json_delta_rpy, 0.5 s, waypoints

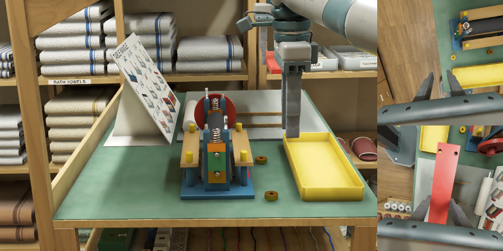R 546 -375 202, 1 0 -100, 100 6 1, 58. L 552 232 191, -1 0 -100, 7 -100 0, 42. Base. Camera 639 1187 504, 11 -95 -31, -99 -10 -4

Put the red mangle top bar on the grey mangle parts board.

{"right": {"position": {"x": -9.4, "y": -20.0, "z": -103.3}, "rotation": {"roll": -0.2, "pitch": 0.5, "yaw": 0.4}, "grip": 0.37}, "left": {"position": {"x": -0.2, "y": 1.1, "z": -0.4}, "rotation": {"roll": -0.1, "pitch": -0.1, "yaw": 0.4}}, "base": {"forward": -0.1, "left": 0.5, "turn_left": 0.0}}
